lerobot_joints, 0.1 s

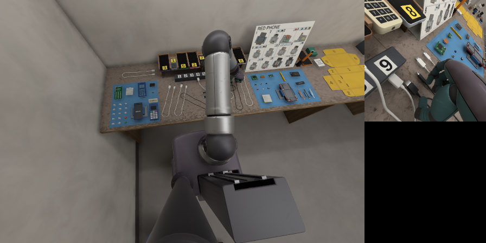R joints 5 67 -31 81 -15 18 77, 573 -328 26, 0 0 -100, 22 -98 0, 15, tips 17 25 106, 17 68 108, 6 44 74, -10 40 66, -21 39 60. Torso joints 734. Base. Camera -2 146 793, 36 -5 -93, -13 -99 0
{"j1.pos": 4.9, "j2.pos": 67.2, "j3.pos": -31.0, "j4.pos": 80.8, "j5.pos": -14.8, "j6.pos": 17.9, "j7.pos": 77.2, "grip.pos": 16, "thumb_x.pos": 17.3, "thumb_y.pos": 25.5, "thumb_z.pos": 106.2, "index_x.pos": 17.3, "index_y.pos": 68.1, "index_z.pos": 107.7, "middle_x.pos": 5.8, "middle_y.pos": 43.8, "middle_z.pos": 73.9, "ring_x.pos": -10.3, "ring_y.pos": 39.9, "ring_z.pos": 65.9, "little_x.pos": -21.4, "little_y.pos": 39.1, "little_z.pos": 59.6, "t1.pos": 733.9, "forward.pos": 0.0, "left.pos": 0.0, "turn_left.pos": 0.0}

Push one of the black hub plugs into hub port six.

{"j1.pos": 5.6, "j2.pos": 69.6, "j3.pos": -30.7, "j4.pos": 78.4, "j5.pos": -13.8, "j6.pos": 18.8, "j7.pos": 78.3, "grip.pos": 15, "thumb_x.pos": 17.3, "thumb_y.pos": 26.5, "thumb_z.pos": 106.2, "index_x.pos": 17.1, "index_y.pos": 68.4, "index_z.pos": 107.7, "middle_x.pos": 5.7, "middle_y.pos": 43.9, "middle_z.pos": 73.7, "ring_x.pos": -9.9, "ring_y.pos": 39.9, "ring_z.pos": 65.7, "little_x.pos": -21.2, "little_y.pos": 39.0, "little_z.pos": 59.4, "t1.pos": 733.8, "forward.pos": 0.0, "left.pos": 0.0, "turn_left.pos": 0.0}
